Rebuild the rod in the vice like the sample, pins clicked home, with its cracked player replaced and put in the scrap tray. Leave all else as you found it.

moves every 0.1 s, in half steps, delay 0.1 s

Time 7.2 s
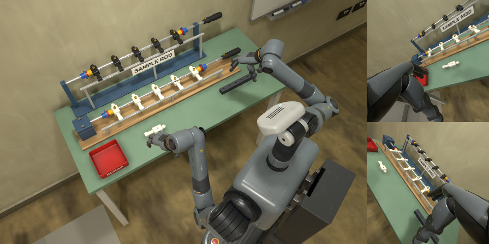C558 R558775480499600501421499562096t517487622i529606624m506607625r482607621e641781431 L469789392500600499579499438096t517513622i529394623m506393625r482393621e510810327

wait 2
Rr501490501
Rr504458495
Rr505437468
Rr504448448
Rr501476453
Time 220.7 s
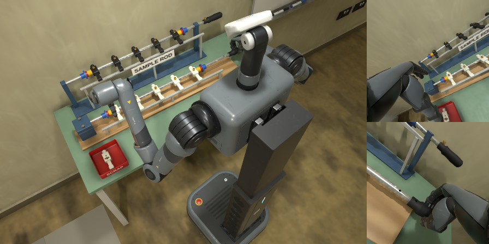C558 R563825569500600502449499586026t516525623i525568624m506568624r487542556e617765469 L411757426500600499563500422096t517513622i529394623m506393625r482393621e464776364

hold
hold
R500500500t505531489r500501500
hold
R494500497
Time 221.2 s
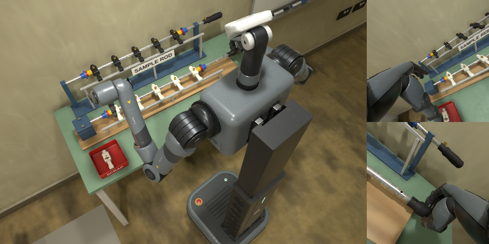C558 R563825569500600501449499586027t516525623i525568624m506568624r486542556e617765469 L411757426500600499563500422096t517513622i529394623m506393625r482393621e464776364

R480500488
R469498482
R465498478
R467500480
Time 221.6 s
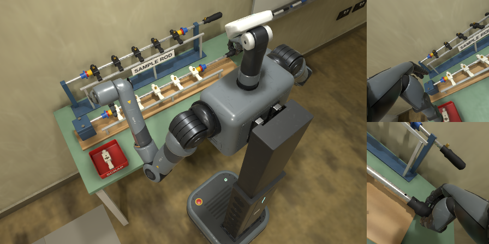C558 R559825567500600502449499586027t517525623i525568624m506568624r486543556e616766468 L411757426500600499563500422096t517513622i529394623m506393625r482393621e464776364

R476500485
R485500492
hold
Rt503520495i499490498m500491497
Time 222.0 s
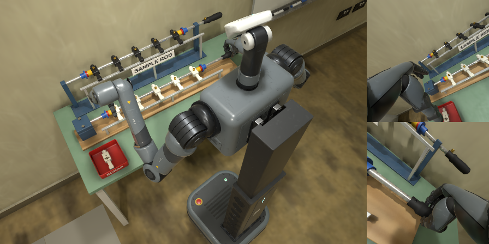C558 R554825563500600502449499586027t517525623i525568624m506567624r486543556e614768466 L411757426500600499563500422096t517513622i529394623m506393625r482393621e464776364

R498502500t500503500i500498500m500498500
Rt500499500i500501500m500501500
Rt500499500i500502500m500502500
R500504498t500499500i500502500m500502500
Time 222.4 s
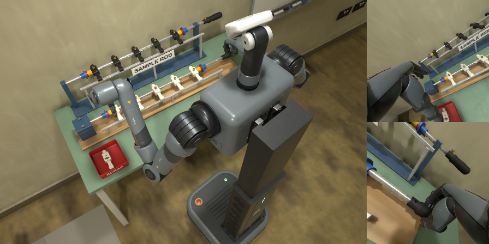C558 R554825564500600502449499586029t517522624i525568625m506568625r486543556e614768466 L411757426500600499563500422096t517513622i529394623m506393625r482393621e464776364

Rt500499500i500503500m500503500
Rt501493500i501507500m500507500r500499503
Rt500494500r500498506
Rt500496500m500505500r500497507
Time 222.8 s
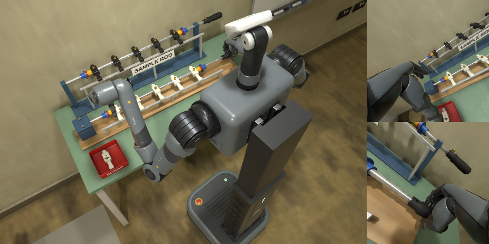C558 R553826563500600501449499586036t517520624i526572625m506572625r486543557e614768466 L411757426500600499563500422096t517513622i529394623m506393625r482393621e464776364

Rr500498506
R500486500r500499504
R502464498t500502500i500499500m500499500r500500503
R504454481500502500500t500508500i499494500m500493500
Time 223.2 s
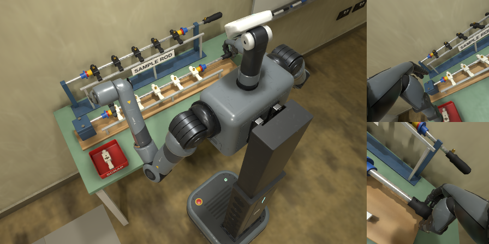C558 R553825563500600502449499586044t517516624i526577625m506577625r487540565e614768466 L411757426500600499563500422096t517513622i529394623m506393625r482393621e464776364

R507462459500504500500t500512500i499488500m500488500
R511480432498506500500t500505500i499494500m500494500
R515500409498506500500t501509498i500496499m500496498r500500499
R515522401498506500500t500501500i500497500m500497500r500500501
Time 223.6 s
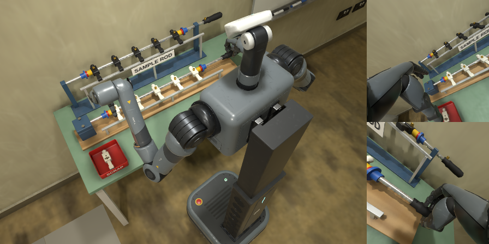C558 R555817555500600501451499587026t517525624i525568625m506568625r487540566e620768460 L411757426500600499563500422096t517513622i529394623m506393625r482393621e464776364

R515540401498506498500t500502500i500496500m500496500
R514550407498506498500t499501501r500500501
R513554410498508500500t500508499i500496499m500497499r500500499
R510546424498506500500t502518495i499491498m500492497r500500497
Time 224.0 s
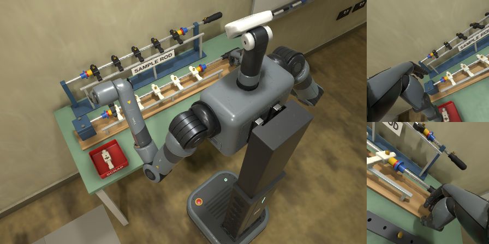C558 R558824534500600500455500589020t517528623i525564625m506564624r487540567e624770441 L411757426500600499563500422096t517513622i529394623m506393625r482393621e464776364

R507532445498504500500t500502500i500499500m500499500r500500499
R506520467t500495501i500503501m500502501r500500501
R502510488t499490503
hold
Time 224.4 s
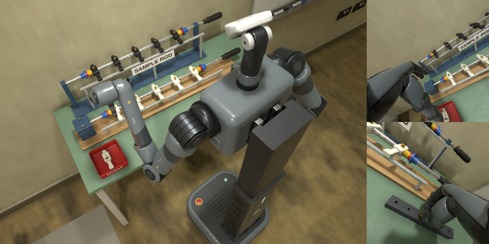C558 R560832522500600500458500591010t517535622i525561624m506562624r487540566e624770429 L411757425500600499563500422096t517513622i529394623m506393625r482393621e464776364

hold
hold
hold
R498508500
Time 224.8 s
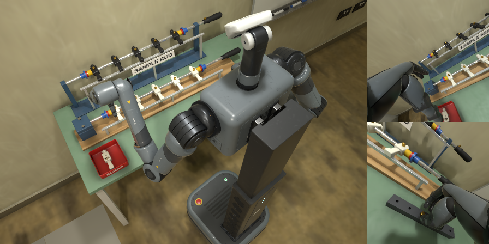C558 R560832521500600499458501591018t517529624i525564625m506564624r487540567e624770429 L411757426500600499563500422096t517513622i529394623m506393625r482393621e464776364

R496520501
R496524501
R498518500t500505500i500497500m500498500
R500512500t500507500i499495500m500496500
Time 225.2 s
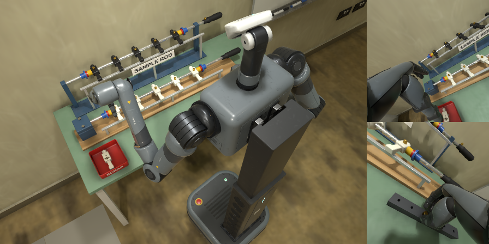C558 R559836522500600499458501591018t517529624i525564625m506564624r487540567e622771429 L411757426500600499563500422096t517513622i529394623m506393625r482393621e464776364

R500506500i499494500m500496500
Rt500506500i499494500m500495500
Rt500501500i499494500m500495501
Ri500499499m500495500
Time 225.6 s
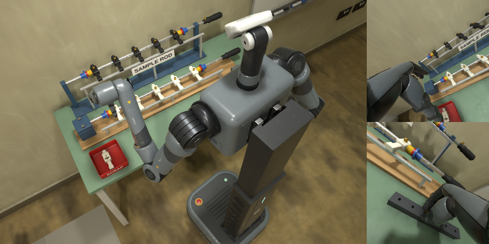C558 R559837522500600499458501591007t517535624i525559625m506559625r487540567e622771429 L411757425500600499563500422096t517513622i529394623m506393625r482393621e464776364

Rt500506498i500496498m500499499
Rt501512497i500495498m500498498r500500498
Rt501513496i500495499m500498498r500500497
Rt501511497
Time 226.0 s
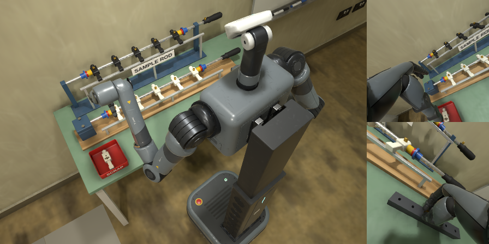C558 R559837521500600499458501591004t517537624i524556624m506558625r487540566e622771429 L411757426500600499563500422096t517513622i529394623m506393625r482393621e464776364

Rt501511496i500495498m500495497r500500497
Rt501509497m500495498r500500497
Rr500500497
R500498500i500496499m500496498r500500497
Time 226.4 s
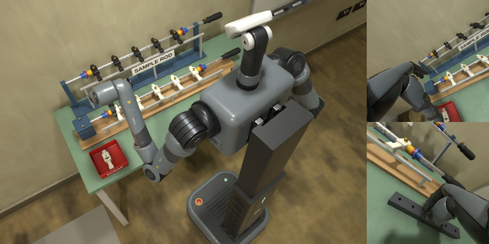C558 R559837521500600499458501591003t517537624i524555624m506558624r487540562e622771429 L411757426500600499563500422096t517513622i529394623m506393625r482393621e464776364

R500482500500498500500r500500497
R500466502500496500500
R497460508500496500500r500501498
R492462519500496500500
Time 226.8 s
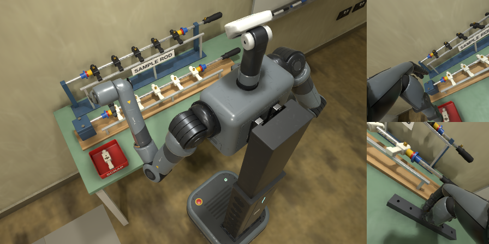C558 R559833522500600499457501590003t517537624i524556625m506558624r487540559e623771429 L411757426500600499563500422096t517513622i529394623m506393625r482393621e464776364

R483460541500494500500
R475454560500492500500r500501499
R471448572502492500500
R468446577502492500500
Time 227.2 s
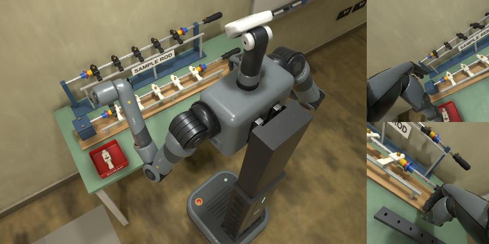C558 R555823531500600500453501588003t517537624i524556625m506558624r487542557e624770438 L411757425500600499563500422096t517513622i529394623m506393625r482393621e464776364

R466446577500490500500
R468448577500490500500
R470460577502490502500
R470476568502492502500t501510497i500495498m500495498r500501499
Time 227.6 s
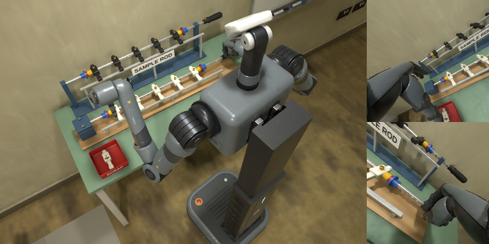C558 R548812548500600500446500584003t517537624i524556625m506558624r487542557e620769457 L411757426500600499563500422096t517513622i529394623m506393625r482393621e464776364

R480492549502494500500t501511497i500494498
R487504528t501512496m500494497
Ri499494498
hold
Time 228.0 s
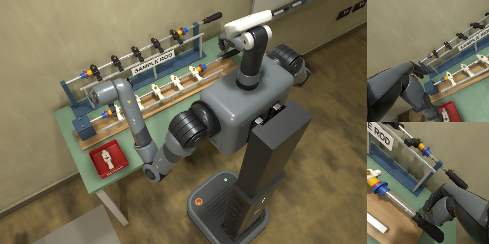C558 R544811557500600501443500582003t517538624i524555625m506558624r486543556e615767467 L411757426500600499563500422096t517513622i529394623m506393625r482393621e464776364

hold
R500500500
hold
hold
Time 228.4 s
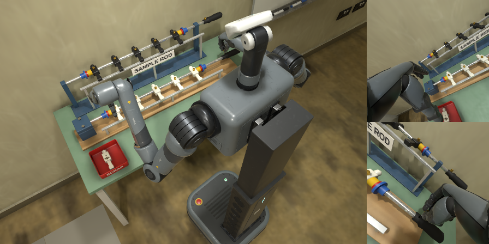C558 R544811557500600501443499582003t517538623i524555625m506558624r486543556e615768467 L411757426500600499563500422096t517513622i529394623m506393625r482393621e464776364

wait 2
R500502500
R500506500
R500510500
R500512500
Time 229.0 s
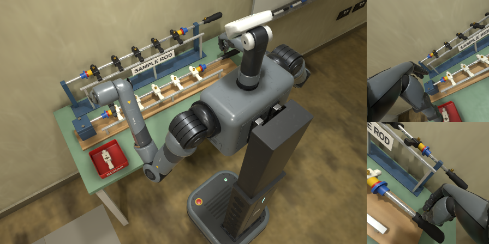C558 R544811557500600501443499582003t517538623i524555625m506558624r486543556e614768467 L411757426500600499563500422096t517513622i529394623m506393625r482393621e464776364

R500512498
R500512498
R500512498
R500510500
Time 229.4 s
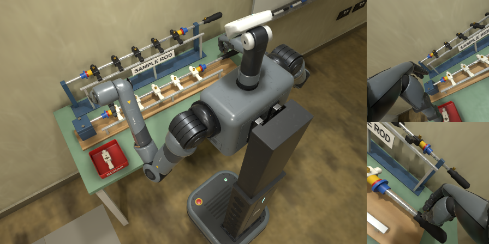C558 R544814557500600501443499582003t517538623i524555625m506558624r486543556e614768466 L411757426500600499563500422096t517513622i529394623m506393625r482393621e464776364

R500510500
R502508500
R500500500
R502500502
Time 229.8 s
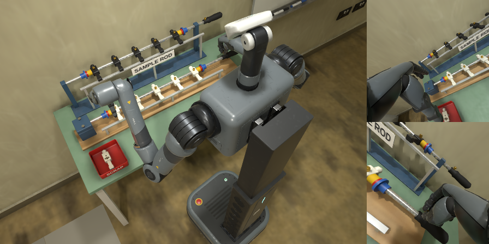C558 R544815557500600501443499582002t517538623i524555625m506558624r486543556e614768466 L411757425500600499563500422096t517513622i529394623m506393625r482393621e464776364

hold
Ri499493497
hold
hold
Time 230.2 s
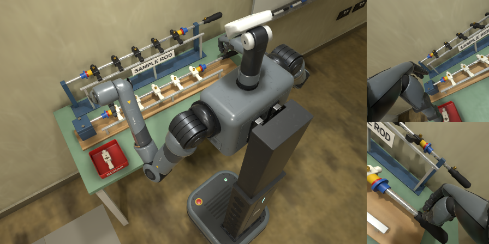C558 R544815557500600501443499582002t517538623i524555624m506558624r486543556e614768466 L411757426500600499563500422096t517513622i529394623m506393625r482393621e464776364

R502504502
R502506502
R502506502t502510497i500495498m500494498
R502508502t502512497i500494498
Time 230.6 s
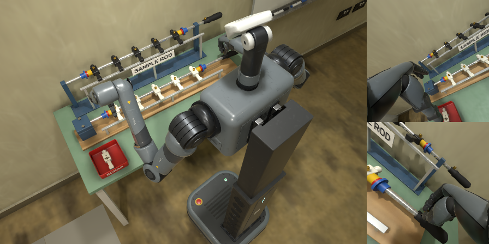C558 R544815558500600501443499582002t516538623i524555624m506558624r486543556e614768466 L411757425500600499563500422096t517513622i529394623m506393625r482393621e464776364

R498508502t502512496
hold
R496508501
R498508496
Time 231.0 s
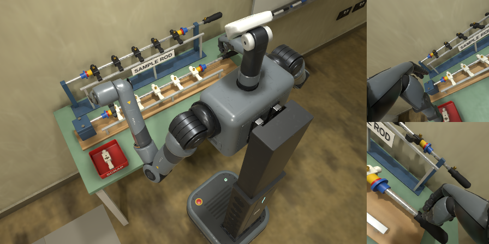C558 R544815558500600501443499582002t517538624i524555624m506558624r486543556e613768467 L411757425500600499563500422096t517513622i529394623m506393625r482393621e464776364

hold
R503508496
R506508497
R508508499
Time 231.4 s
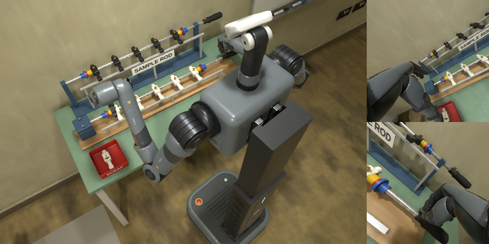C558 R544815557500600502443499582002t517538623i524555624m506558624r486543556e614769466 L411757425500600499563500422096t517513622i529394623m506393625r482393621e464776364

R506508501498500500500
R502508504
hold
R498508500
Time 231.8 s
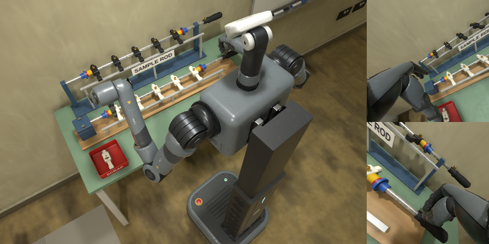C558 R544815557500600501443499582002t517538623i524555624m506558624r486543556e614768466 L411757425500600499563500422096t517513622i529394623m506393625r482393621e464776364

hold
hold
hold
hold
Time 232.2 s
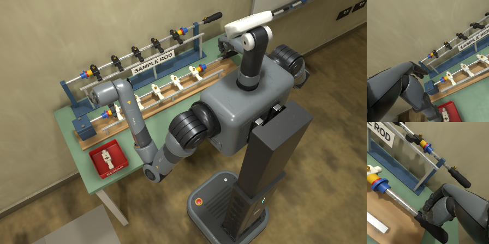C558 R544815557500600501443499582002t517538623i524555624m506558624r486543556e614768466 L411757425500600499563500422096t517513622i529394623m506393625r482393621e464776364

R500510500
R500508500
R500506498
R502506500
R502504502
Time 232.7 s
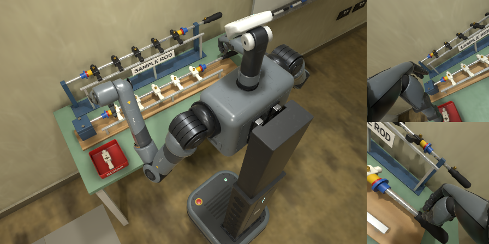C558 R544815557500600501443499582002t517538623i524555624m506558624r486543556e614768466 L411757425500600499563500422096t517513622i529394623m506393625r482393621e464776364

R502502504
R502504502
R502502498
R501502496t501511497i499493497m500493497
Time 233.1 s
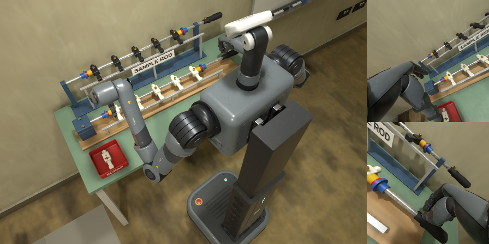C558 R544815558500600501443499582002t517538623i524555624m506558624r486543556e614768467 L411757425500600499563500422096t517513622i529394623m506393625r482393621e464776364

R502504498
R500506498t501509497m500494497
R498506500t502512496m500494497
R500508500
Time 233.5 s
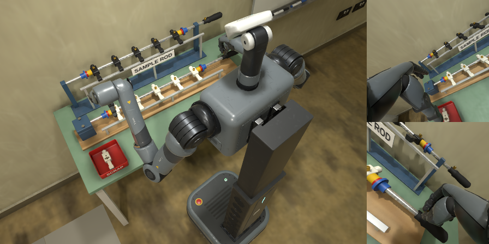C558 R544815557500600501443499582002t517537624i524554624m506558624r486543556e614768466 L411757425500600499563500422096t517513622i529394623m506393625r482393621e464776364

Ri500495498
R500504500
R498504498
hold
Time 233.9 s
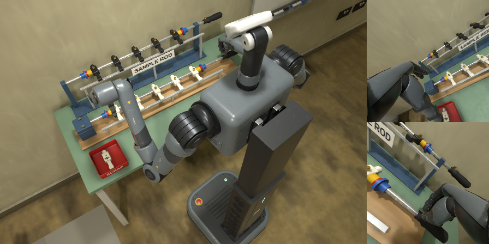C558 R544815557500600501443499582002t517537624i524554624m506558624r486543556e614768466 L411757425500600499563500422096t517513622i529394623m506393625r482393621e464776364

R500506498
R500508500
R500510500
R500508498
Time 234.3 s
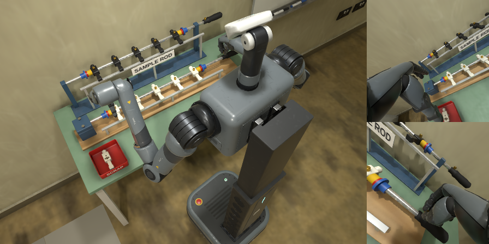C558 R544815557500600501443499582002t517537624i524554624m506558624r486543556e614768466 L411757425500600499563500422096t517513622i529394623m506393625r482393621e464776364

R498506500
R498506502
hold
R500508500
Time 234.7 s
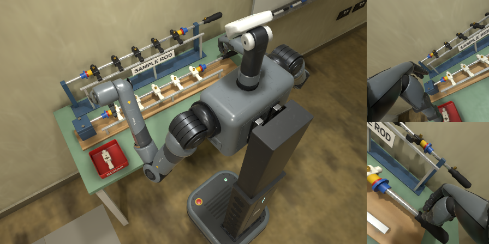C558 R544815557500600501443499582002t517537624i524554624m506558624r486543556e614769466 L411757425500600499563500422096t517513622i529394623m506393625r482393621e464776364

hold
R500510500
R500508502
R501506504
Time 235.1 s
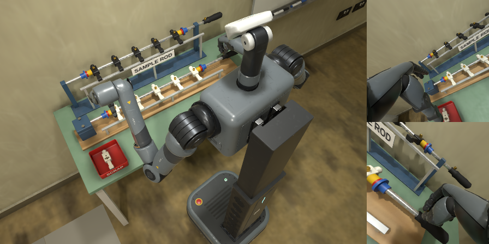C558 R544815557500600501443499582002t517537624i524554624m506558624r486543556e613769466 L411757425500600499563500422096t517513622i529394623m506393625r482393621e464776364

hold
R502508500
R502508500
hold
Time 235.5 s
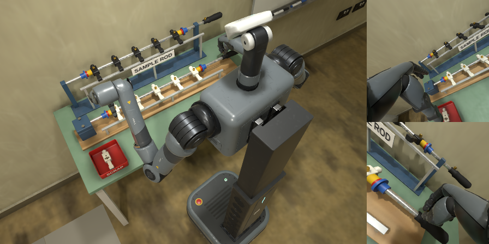C558 R544815557500600501443499582002t517537624i524554624m506558624r486543556e613768467 L411757425500600499563500422096t517513622i529394623m506393625r482393621e464776364

hold
R500506502
R502504504
hold
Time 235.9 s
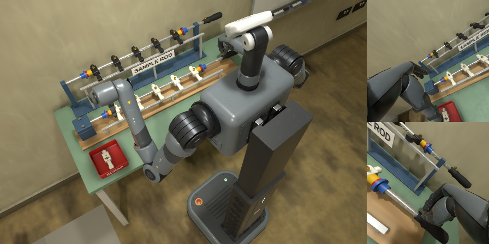C558 R544815558500600501443499582002t517537624i524554624m506558624r486543556e613768467 L411757425500600499563500422096t517513622i529394623m506393625r482393621e464776364

R504504503
R504502501
hold
R502500498
